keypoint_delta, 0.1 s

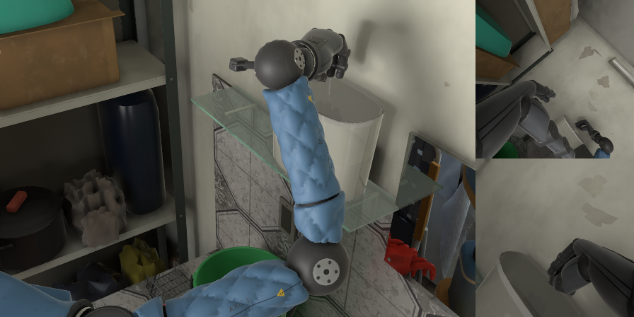R 153 437 928, 32 81 50, 43 -59 68, 0, tips 16 41 122, 24 54 125, 6 53 125, -13 53 121. L -440 370 861, 98 -4 -20, -20 6 -98, 96, tips 17 13 122, 29 -106 123, 6 -107 125, -18 -107 121. Camera 2237, 0 56 83, 100 0 0

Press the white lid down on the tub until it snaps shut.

R481484476497506494508490511t500491501i501508500m500506500r500506500 L500500500499500499499500499
